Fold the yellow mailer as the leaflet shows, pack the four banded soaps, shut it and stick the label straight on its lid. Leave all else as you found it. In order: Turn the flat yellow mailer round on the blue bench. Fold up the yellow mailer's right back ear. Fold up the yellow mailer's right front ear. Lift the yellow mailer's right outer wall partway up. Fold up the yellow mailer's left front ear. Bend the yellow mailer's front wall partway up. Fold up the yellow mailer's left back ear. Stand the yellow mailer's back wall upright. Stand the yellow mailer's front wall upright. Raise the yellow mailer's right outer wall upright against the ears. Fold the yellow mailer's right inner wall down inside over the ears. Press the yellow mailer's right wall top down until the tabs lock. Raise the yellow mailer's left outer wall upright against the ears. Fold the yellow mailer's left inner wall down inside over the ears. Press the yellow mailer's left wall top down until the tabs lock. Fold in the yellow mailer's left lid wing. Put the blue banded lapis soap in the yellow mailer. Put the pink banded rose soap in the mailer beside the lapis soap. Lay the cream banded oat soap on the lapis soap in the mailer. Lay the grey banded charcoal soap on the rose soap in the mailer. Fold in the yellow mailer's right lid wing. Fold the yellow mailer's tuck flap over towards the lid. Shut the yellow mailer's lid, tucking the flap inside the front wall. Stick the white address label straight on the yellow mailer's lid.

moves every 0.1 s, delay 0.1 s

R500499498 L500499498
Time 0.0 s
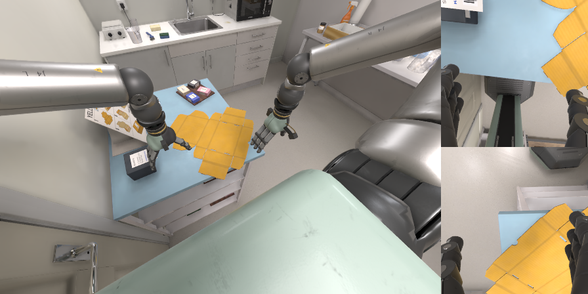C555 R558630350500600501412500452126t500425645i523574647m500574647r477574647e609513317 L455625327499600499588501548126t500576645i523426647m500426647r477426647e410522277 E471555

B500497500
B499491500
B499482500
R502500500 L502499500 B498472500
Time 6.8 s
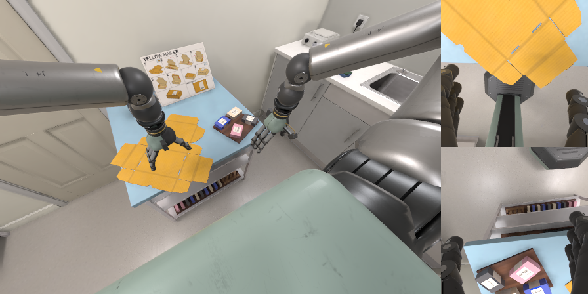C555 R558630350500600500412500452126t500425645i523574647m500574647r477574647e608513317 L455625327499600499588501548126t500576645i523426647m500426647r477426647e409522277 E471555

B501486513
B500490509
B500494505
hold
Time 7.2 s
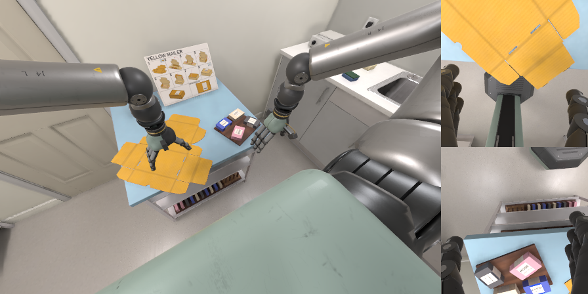C555 R558630349500600500412500452126t500425645i523574647m500574647r477574647e608513316 L455625327499600499588501548126t500576645i523426647m500426647r477426647e409522276 E471555

hold
hold
hold
hold
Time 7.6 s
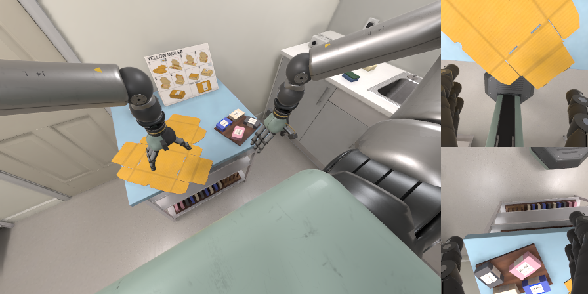C555 R558630350500600500412500452126t500425645i523574647m500574647r477574647e609513317 L455625327499600499588501548126t500576645i523426647m500426647r477426647e410522277 E471555

hold
E508497
E531490
E560480
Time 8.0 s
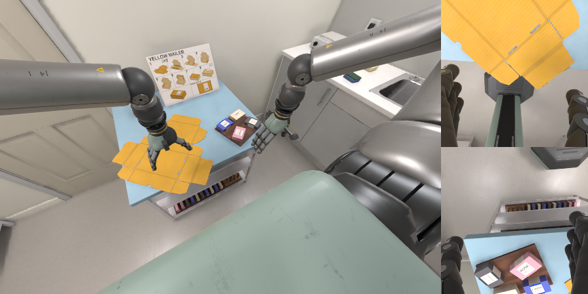C554 R562631347500600500410500456126t500425645i523574647m500574647r477574647e612513313 L459625329499600499590501545126t500576645i523426647m500426647r477426647e411522280 E474554

E580473
E579474
E556481
hold
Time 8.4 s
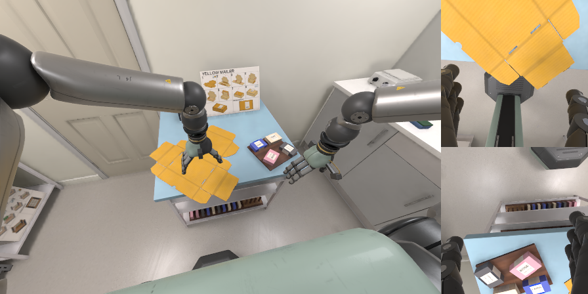C548 R596633322500600500401500486126t500425645i523574647m500574647r477574647e632516274 L492627337499600500599501514126t500576645i523426647m500426647r477426647e432524306 E492548

hold
hold
hold
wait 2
Rt500501500i500499500m500499500r500499500 L489497517504494498500t500499500i500501500m500501500r500501500
